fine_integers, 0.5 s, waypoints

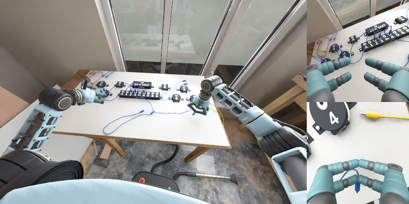R 545 -172 52, 0 0 -100, -44 -90 0, 0, tips 19 -4 109, 19 7 109, -19 6 107, -19 -6 108. L 460 394 182, 78 0 -62, -18 -95 -23, 26, tips 19 21 109, 19 -21 109, -19 -21 109, -19 21 109. Base. Head 12 50. Camera 128 17 589, 62 13 -77, 21 -98 0
54478,-17242,5187,30584,-7148,-27,0,1857,-370,10939,1857,693,10946,-1857,636,10746,-1857,-625,10764,45953,39426,18193,-26854,4089,-12959,2601,1857,2087,10870,1857,-2134,10907,-1857,-2077,10934,-1857,2073,10914,0,0,0,2079,8809

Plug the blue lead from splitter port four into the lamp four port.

54471,-17228,5294,30589,-7075,-44,0,1857,388,10268,1857,-467,10092,-1857,-134,10195,-1857,194,10109,45956,39424,18189,-26844,4095,-12958,2594,1857,2089,10865,1857,-2138,10897,-1857,-2085,10929,-1857,2076,10904,1,0,0,2079,8809
